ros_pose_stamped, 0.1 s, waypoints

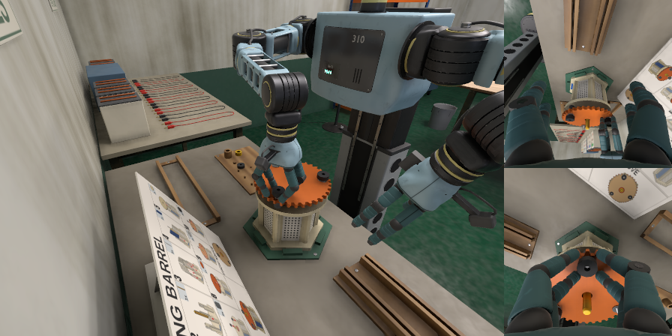R 426 143 185, 0 0 -100, 49 -87 0, 22, tips 19 -19 131, 19 19 131, -19 19 131, -19 -19 131. L 319 330 215, 7 -42 -91, 98 17 0, 112, tips 19 66 131, 19 -66 131, -19 -66 131, -19 66 131. Base. Camera 704 511 538, -42 -73 -54, -86 50 -1
right_pose: {position: {x: 0.4262, y: 0.1432, z: 0.1852}, orientation: {x: 0.968, y: 0.252, z: 0.000, w: 0.001}}
right_gripper: {position: 0.0223}
right_thumb: {thumb_x: 0.0188, thumb_y: -0.0192, thumb_z: 0.1311}
right_index: {index_x: 0.0186, index_y: 0.0193, index_z: 0.1308}
right_middle: {middle_x: -0.0186, middle_y: 0.0190, middle_z: 0.1311}
right_ring: {ring_x: -0.0186, ring_y: -0.0189, ring_z: 0.1307}
left_pose: {position: {x: 0.3186, y: 0.3303, z: 0.2148}, orientation: {x: 0.627, y: 0.748, z: -0.139, w: 0.166}}
left_gripper: {position: 0.1117}
left_thumb: {thumb_x: 0.0187, thumb_y: 0.0663, thumb_z: 0.1311}
left_index: {index_x: 0.0186, index_y: -0.0661, index_z: 0.1309}
left_middle: {middle_x: -0.0186, middle_y: -0.0662, middle_z: 0.1313}
left_ring: {ring_x: -0.0186, ring_y: 0.0664, ring_z: 0.1310}
base: {forward: 0.0000, left: 0.0000, turn_left: 0.000}

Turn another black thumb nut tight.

right_pose: {position: {x: 0.4264, y: 0.1436, z: 0.1858}, orientation: {x: 0.838, y: 0.546, z: 0.000, w: 0.001}}
right_gripper: {position: 0.0226}
right_thumb: {thumb_x: 0.0190, thumb_y: -0.0199, thumb_z: 0.1307}
right_index: {index_x: 0.0186, index_y: 0.0196, index_z: 0.1305}
right_middle: {middle_x: -0.0186, middle_y: 0.0188, middle_z: 0.1307}
right_ring: {ring_x: -0.0186, ring_y: -0.0190, ring_z: 0.1307}
left_pose: {position: {x: 0.3183, y: 0.3305, z: 0.2148}, orientation: {x: 0.626, y: 0.749, z: -0.138, w: 0.164}}
left_thumb: {thumb_x: 0.0187, thumb_y: 0.0657, thumb_z: 0.1310}
left_index: {index_x: 0.0186, index_y: -0.0662, index_z: 0.1309}
left_middle: {middle_x: -0.0186, middle_y: -0.0663, middle_z: 0.1315}
left_ring: {ring_x: -0.0186, ring_y: 0.0663, ring_z: 0.1311}
base: {forward: -0.0003, left: -0.0001, turn_left: 0.000}
